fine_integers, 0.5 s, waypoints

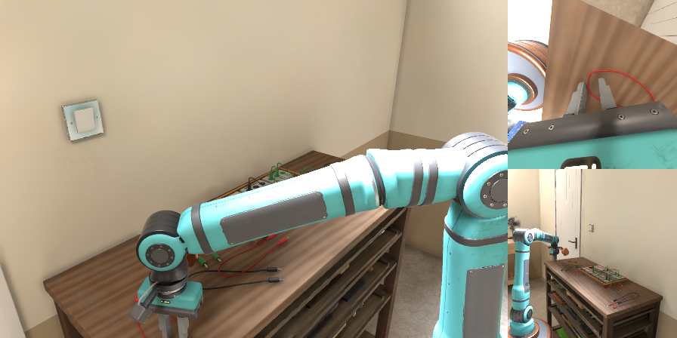R 368 538 27, 1 2 -100, 67 74 1, 24. Base. Camera -187 695 632, 77 -48 -41, -54 -84 -1
36753,53813,2651,-11372,-29282,-252,2361,0,0,0

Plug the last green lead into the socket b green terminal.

49281,42919,6174,-3889,-28675,958,2361,0,2,4
